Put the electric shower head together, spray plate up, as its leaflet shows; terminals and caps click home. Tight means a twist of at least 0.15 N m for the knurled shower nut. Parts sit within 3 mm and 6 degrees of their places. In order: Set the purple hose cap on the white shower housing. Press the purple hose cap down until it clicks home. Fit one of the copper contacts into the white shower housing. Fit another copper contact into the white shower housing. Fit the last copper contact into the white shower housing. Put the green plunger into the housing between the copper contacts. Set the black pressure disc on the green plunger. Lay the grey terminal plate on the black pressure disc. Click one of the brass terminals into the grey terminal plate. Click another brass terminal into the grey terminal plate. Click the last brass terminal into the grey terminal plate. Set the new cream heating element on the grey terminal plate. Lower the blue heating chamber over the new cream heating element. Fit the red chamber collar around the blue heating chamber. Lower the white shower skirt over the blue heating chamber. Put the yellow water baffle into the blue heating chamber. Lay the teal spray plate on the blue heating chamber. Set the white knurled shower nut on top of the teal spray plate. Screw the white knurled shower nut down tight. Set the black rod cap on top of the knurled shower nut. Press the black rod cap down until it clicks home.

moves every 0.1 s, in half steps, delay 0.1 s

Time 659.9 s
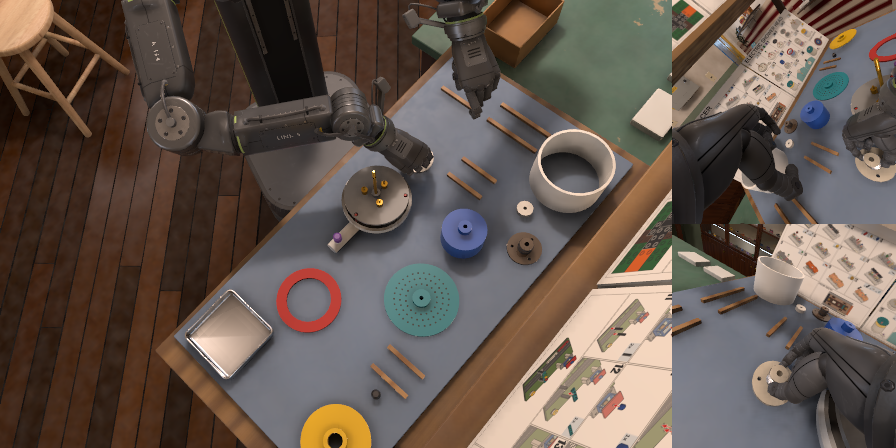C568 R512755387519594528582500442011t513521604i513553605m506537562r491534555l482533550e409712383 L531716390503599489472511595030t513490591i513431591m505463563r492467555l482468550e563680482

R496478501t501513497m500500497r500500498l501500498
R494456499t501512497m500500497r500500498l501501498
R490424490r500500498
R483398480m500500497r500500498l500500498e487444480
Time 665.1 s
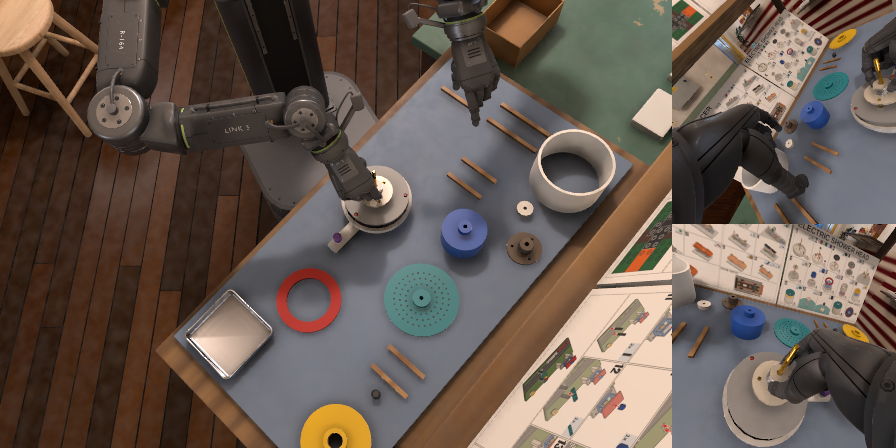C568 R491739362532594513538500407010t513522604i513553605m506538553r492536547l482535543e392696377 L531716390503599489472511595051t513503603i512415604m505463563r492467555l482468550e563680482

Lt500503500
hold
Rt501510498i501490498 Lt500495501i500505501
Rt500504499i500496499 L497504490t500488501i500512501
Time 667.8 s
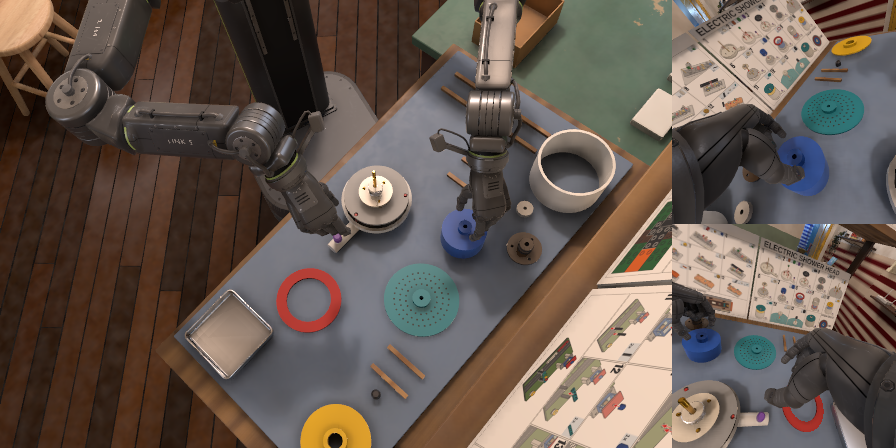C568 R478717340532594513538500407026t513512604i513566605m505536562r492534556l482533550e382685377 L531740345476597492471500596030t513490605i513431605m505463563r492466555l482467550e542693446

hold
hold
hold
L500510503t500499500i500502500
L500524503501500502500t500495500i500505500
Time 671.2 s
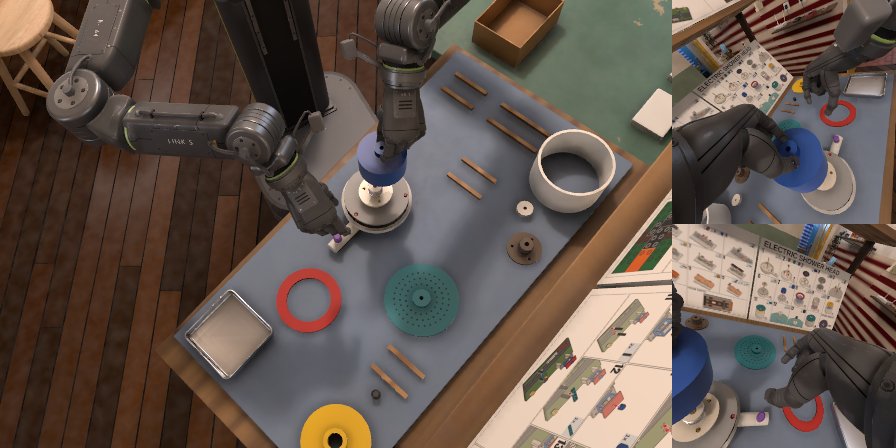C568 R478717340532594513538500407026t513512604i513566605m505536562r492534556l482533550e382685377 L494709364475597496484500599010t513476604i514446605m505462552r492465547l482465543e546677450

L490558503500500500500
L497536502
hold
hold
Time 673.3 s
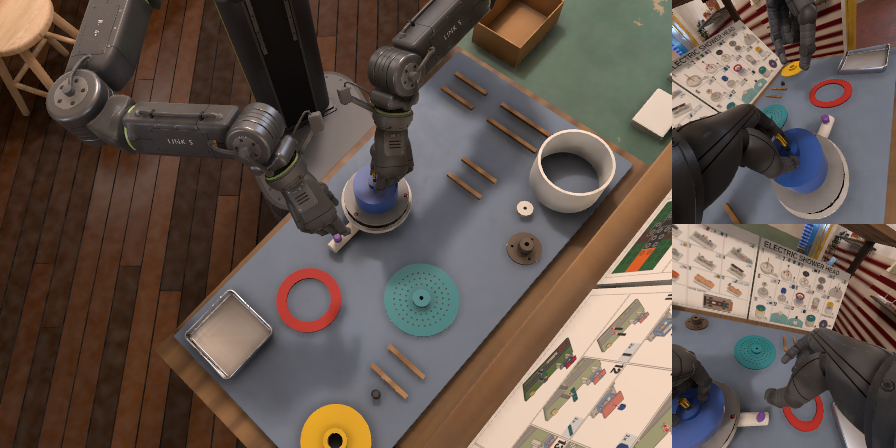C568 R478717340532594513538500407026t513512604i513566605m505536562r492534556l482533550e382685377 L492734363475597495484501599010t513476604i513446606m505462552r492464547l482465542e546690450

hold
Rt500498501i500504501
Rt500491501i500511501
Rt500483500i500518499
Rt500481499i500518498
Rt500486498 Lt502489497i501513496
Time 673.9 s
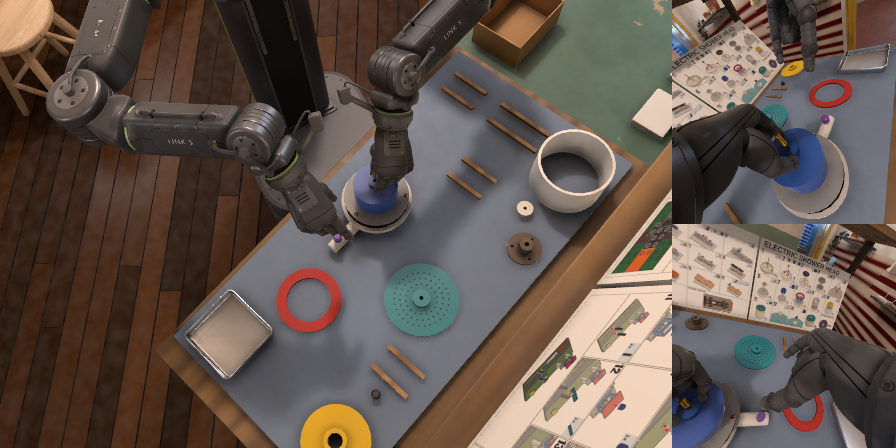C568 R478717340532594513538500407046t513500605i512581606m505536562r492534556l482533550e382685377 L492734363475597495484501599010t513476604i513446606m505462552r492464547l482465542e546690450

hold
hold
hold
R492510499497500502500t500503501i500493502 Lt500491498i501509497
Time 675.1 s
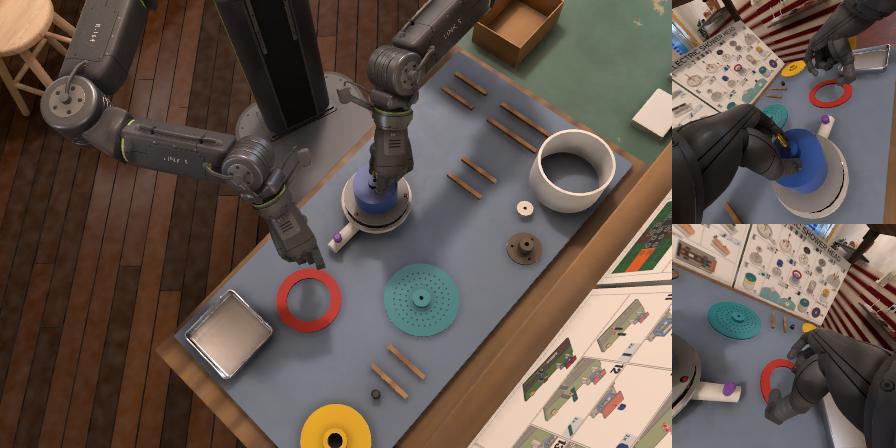C568 R463741332515599499540493409030t513509594i513567591m505536562r492534555l482533550e375692379 L492732363475597495484501599020t514483604i513439606m505463554r492465548l482466543e546689450

R446584478484500519500t500503498i500498500 L520442500t499504500m500500505r500501504l501502503e506470505
R458566484489498516500t500499499i500501501m500500501 L533436500m500500505l500501504e513464510
R470546490491498512500t500501499 L539436498m500500504r500500502
R484526495r501500500l500499500 L537448499m500500503l500500503
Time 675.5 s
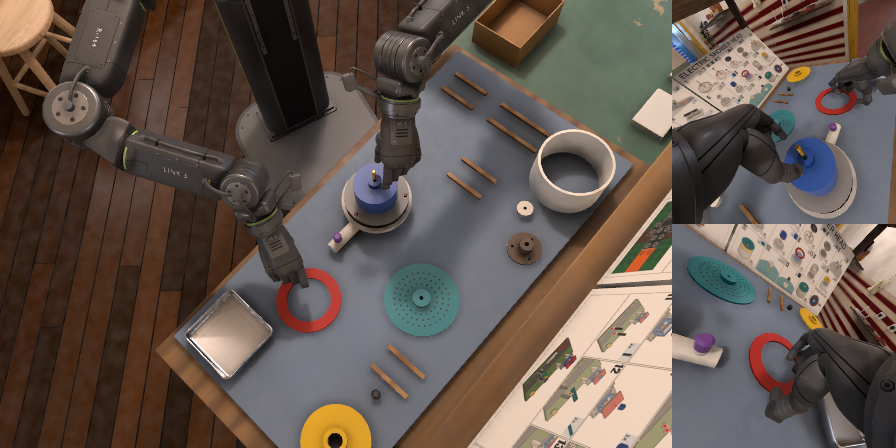C568 R454754328505599492541490409027t513511591i513566591m505537563r491534555l482533550e373697381 L497722363475597495484501599026t513487604i513435605m505463561r492466553l482467548e547684451

L527458500r500500502
L516476501
Lr500500502
hold
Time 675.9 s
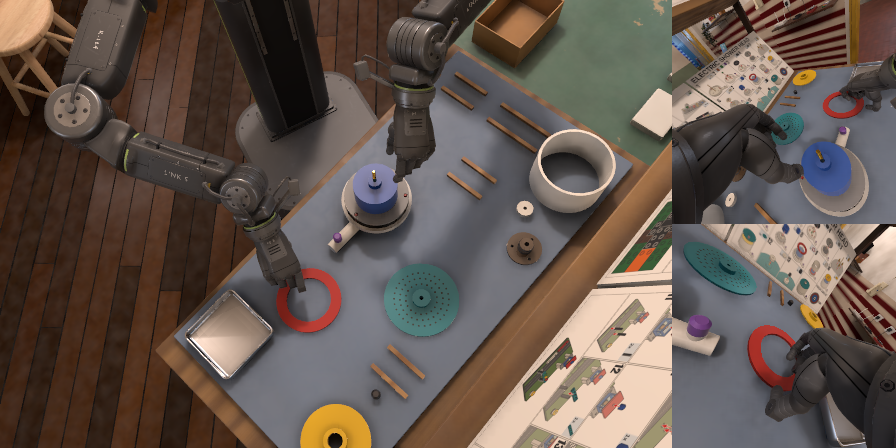C568 R454755328504599490542489410025t513513590i513566592m505537563r492534555l482532550e372697381 L500717363475597495484501599026t513487604i513435605m505463562r492466554l482467550e548681452

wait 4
R502498503
hold
hold
hold
R500510503t501504500i501495500
R500524503
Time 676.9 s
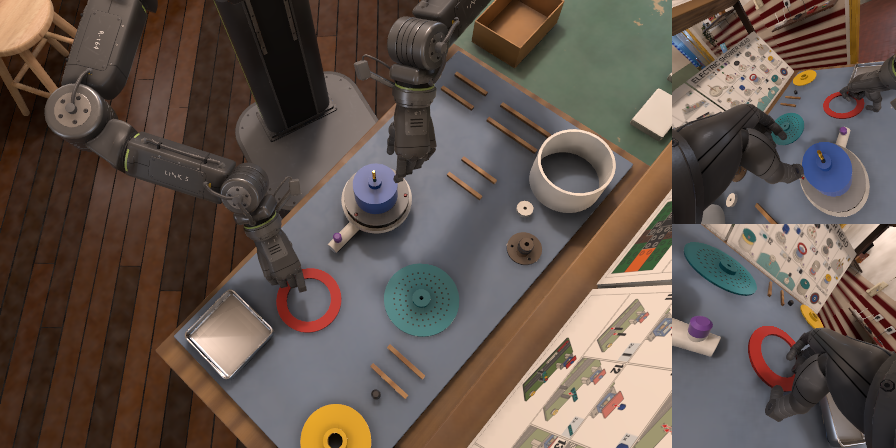C568 R454755328504599491542490410025t513513590i513566592m505537563r492534555l482532550e373697381 L500717362475597495484501599026t513487604i513435605m505463562r492466556l482467550e548681452

R500534503i500496500
R500534500t500502500e514512499
R500522500
Rt499499500i500498499m500500499
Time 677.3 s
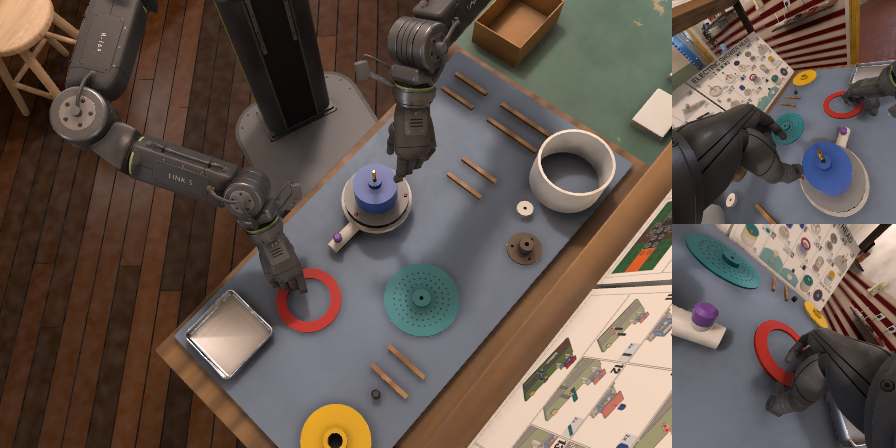C568 R454760328504599491542490410019t514517590i514561592m505537563r492534555l482532550e374700381 L500717362475597495484501599026t513487604i513435605m505463562r492466556l482467550e548681452

Rt500502500i501495499m500500498r500500498l501501498
Rt500505500i501493498m500500497
R498502501t501501501i500502501m500500501r500500501l500500501
Rt501501501i500499501
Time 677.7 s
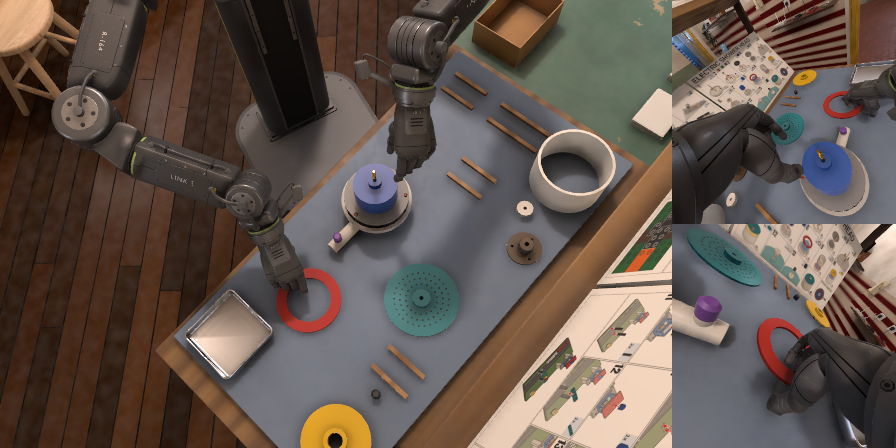C568 R454761328504599491542490410015t513519589i515556590m505537561r492534554l482533549e374700381 L500717363475597495484501599026t513487604i513435605m505463562r492466556l482467550e548681452

R499504498t501504501i500496501l500500501
R499506498i501495500
Rt501504501i501495500
Rt501504501i501495500
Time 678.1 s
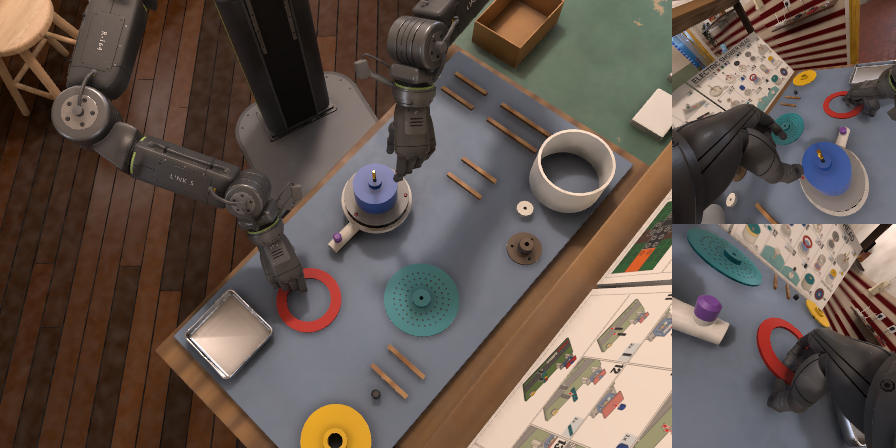C568 R454761328504599491542490410011t514521590i515553592m505537563r492534556l482533550e374700381 L500716363475597494484501599026t513487604i513435605m505463562r492466556l482467550e548681452

R499506496500502500500t501504501i500495500
Rt501504501i500497500
Rt500501500i500498499m500500499r500500499
Rt500504498i501496497m500500498r500500498l500500499
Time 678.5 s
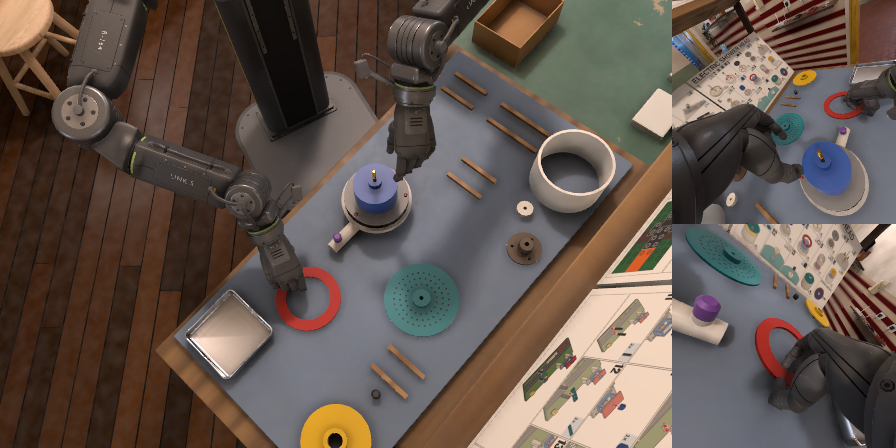C568 R454761328504599491541490409008t514523590i515550592m505537563r492534556l482533550e374700381 L500717363475597494484501599026t513487604i513435605m505463562r492466556l482467550e548681452

R500506500t500506498i501493496m500500497r500500497l500500498
Rm500500497
R500500500m500500497r500500498l501500498
R500494500m500500497r500500498l501501498
R500488500r500500498
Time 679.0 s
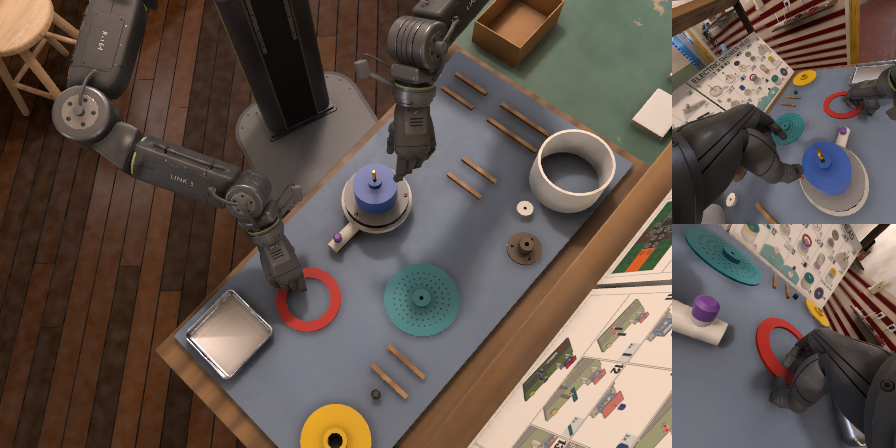C568 R454761328504600491541490409007t514524590i515551592m506537558r492534552l482533547e374700381 L500717363475597495484501599026t513487604i513435605m505463562r492466556l482467550e548681452

R498482501m500500497r499500498l500500498
R498476501
R498474504m500500498r500500498l500500498
R500480503
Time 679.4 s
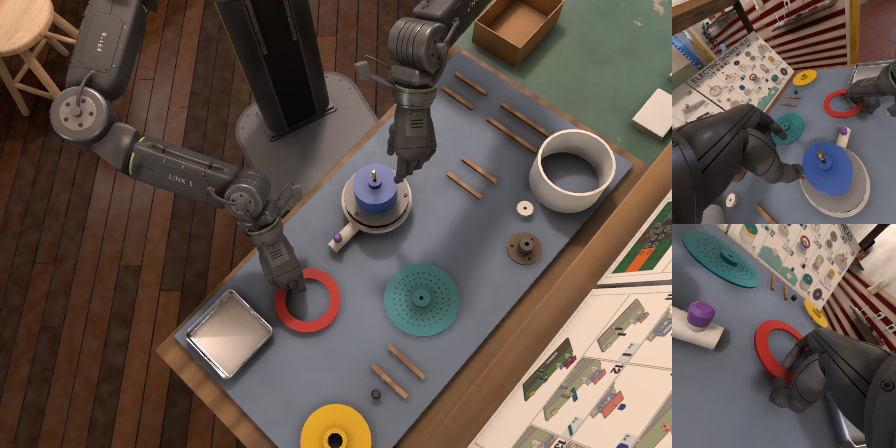C568 R454759327504599491541490409007t514524591i515551592m506537555r492534550l482534546e374699381 L500717362475597495484501599026t513487604i513435605m505463562r492466556l482467550e548681452

Rm500501498r500501498l500500498
R501494502
hold
hold
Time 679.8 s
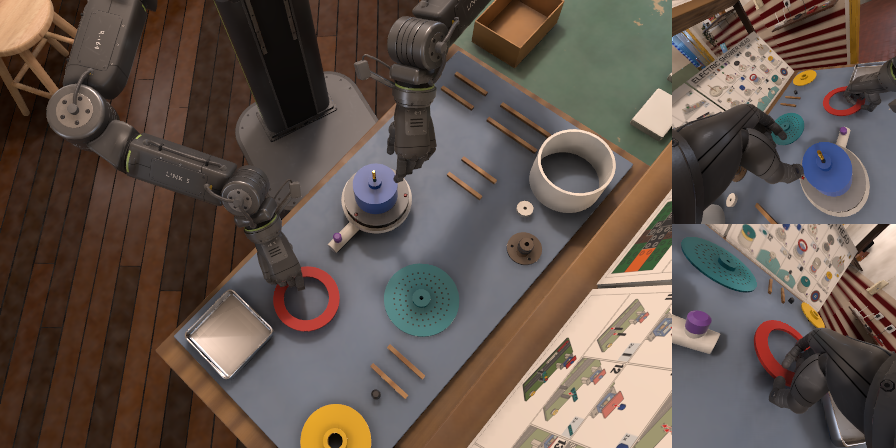C568 R454757327504599491541490409007t514524591i515551592m506538553r492535548l482534543e373698381 L500717362475597495484501599026t513487604i513435605m505463562r492466556l482467550e548681452

R500480503499498498500t500505497r500501499l500501500 L516492511
R500460503499496498500 L536484521
R500428503499494498500 L564470535
R500404503500490500500e486456498 L585460546
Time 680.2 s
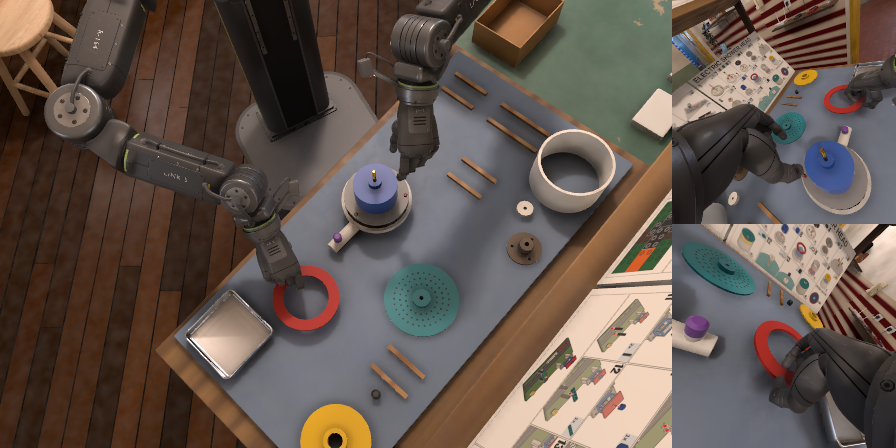C568 R454753327505599491542489410007t514524591i515551592m506538553r492536547l482535543e372696381 L504715364475597495484501599026t513487604i513435605m505463562r492466556l482467550e551680456

R502382503502488499500e486446498 L604452554
R505378506500486497500e489446498 L611450557
R514388512500488497500 L611450557500500500500
R528408521500488497500 L603452553
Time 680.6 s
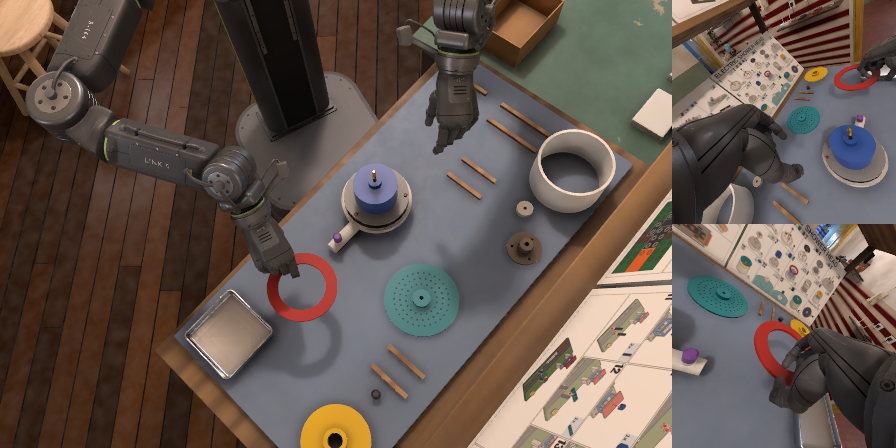C568 R454736328506599491547489413007t514524591i515551592m506538553r492536547l482535543e369688381 L519708372475597494483502599026t513487604i513435605m505463562r492466556l482467550e557679466

R552434536502488499500 L583462543
R573458550502486499500 L561472531
R590480563500486497500 L534484519
R600492570502486496500e568494481
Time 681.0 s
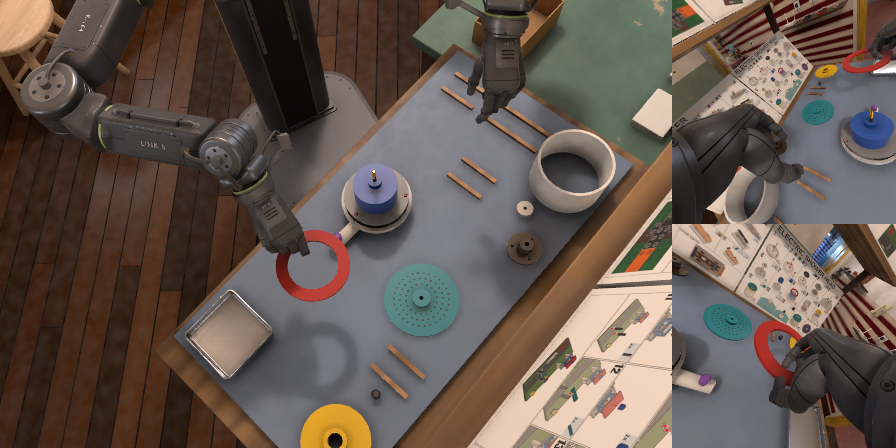C568 R464723334508599492555489417007t514524591i515551592m506538553r492536547l482535543e375684379 L535701380475597494484502599026t513487604i513435605m505463562r492466556l482467550e562678477

R605498573502488496500
R607498575500488497500
R607498575500486497500
R607498575500486497500
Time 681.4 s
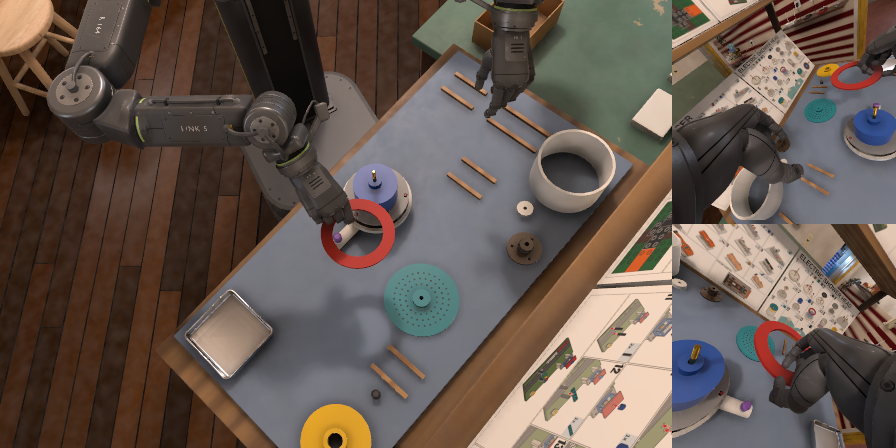C568 R482722347510599494561489421007t514524591i515551592m506538553r492536547l482535543e389683376 L536700381475597494483502599026t513487604i513435605m505463562r492466556l482467550e562678478

R608498574502486496500e593500497
R608498576502486496500
R607498575501486494500
R607500575499486496500
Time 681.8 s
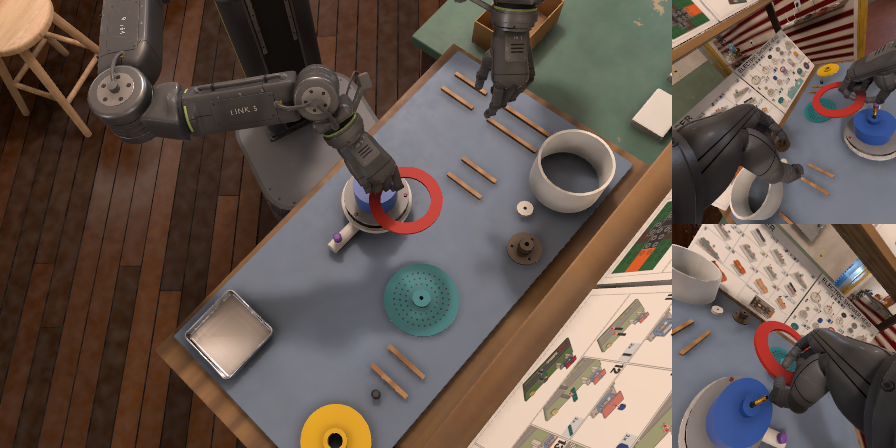C568 R501722360512599496567489427007t514524591i515551592m506538553r492536547l482535543e405684377 L536701381475597494483502599026t513487604i513435605m505463562r492466556l482467550e562678478

R597506569499488496500
R588516564500490497500e586506521
R568538554500492497500 Le499492498
R554562545
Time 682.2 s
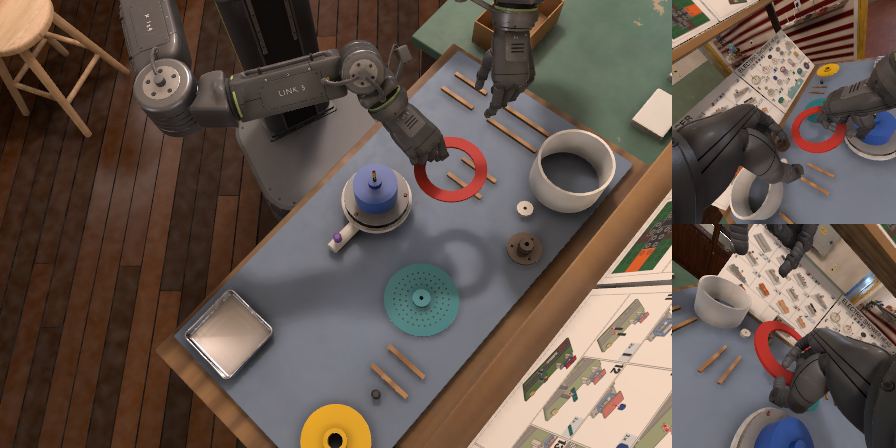C568 R518724372514599497572488431007t514524591i515551592m506538553r492536547l482535543e420685380 L536701381475597494483502599026t513487604i513435605m505463562r492466556l482467550e562678478

R539588538t499505497
R531608537
R527614532
R523610530
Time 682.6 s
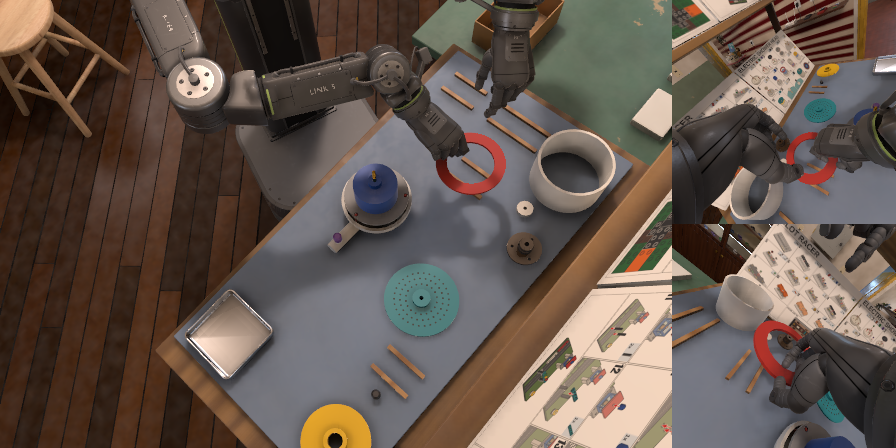C568 R526740379514599497573487432007t514524591i515551592m506538553r492536547l482535543e428694384 L536700381475597494483502599026t513487604i513435605m505463562r492466556l482467550e562676478

R517588522
R508564514
R502534506
R497514502
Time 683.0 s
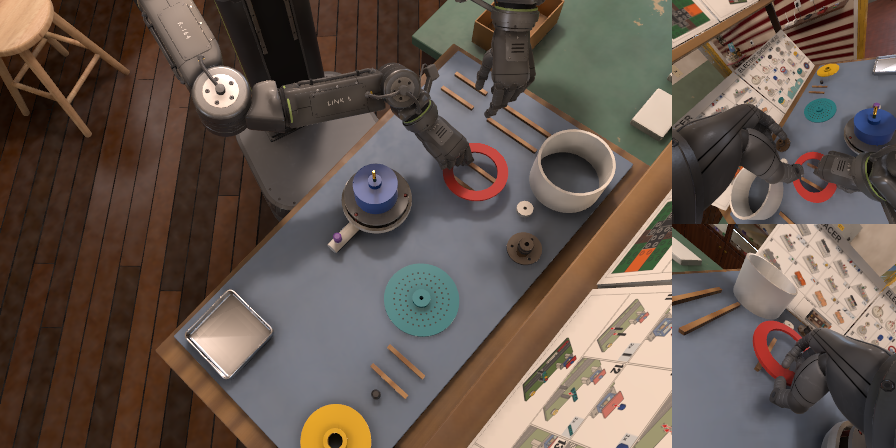C568 R529755383515599497573487433007t514524591i515551592m506538553r492536547l482535543e431702388 L536701381475597494483502599026t513487604i513435605m505463562r492466556l482467550e562676478

hold
hold
hold
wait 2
R496498501
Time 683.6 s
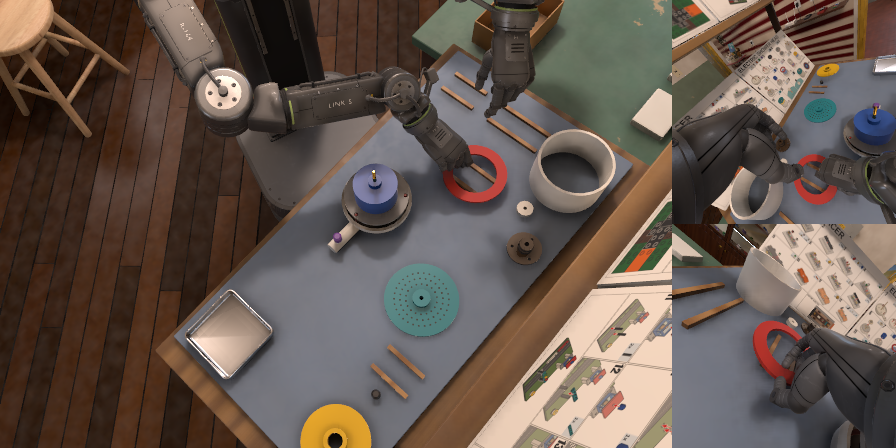C568 R529756383515599497573487433007t514524591i515551592m506538553r492536547l482535543e431703388 L536701381475597494483502599026t513487604i513435605m505463562r492466556l482467550e562676478

R494498499 L496498501
hold
hold
hold
R496506501
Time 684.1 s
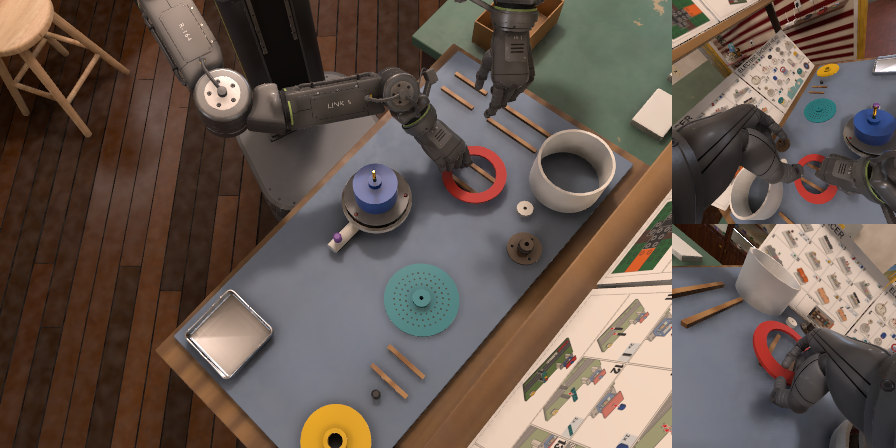C568 R528756383515599497573487433007t514524591i515551592m506538553r492536547l482535543e430703387 L536700381475597494483502599026t513487604i513435605m505463562r492466556l482467550e562676478

R494512502
R494516502
R494514502
R496510501e501500502
